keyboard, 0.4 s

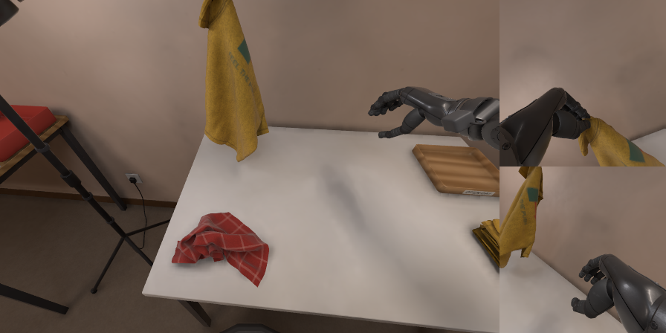R 308 290 425, -30 85 42, -18 -49 85, 43, tips 15 18 124, 21 75 126, 4 75 126, -13 76 122, -27 78 109. L -67 55 570, 14 89 44, 0 44 -90, 0, tips 16 -40 125, 22 -52 126, 4 -47 125, -12 -47 121, -28 -49 110. Base. Head 0 42. Camera 1348, 0 72 69, 100 0 0

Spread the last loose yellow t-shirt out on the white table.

R> d6 r2 s3 i1 q1 L> d1 r32 s3 i1
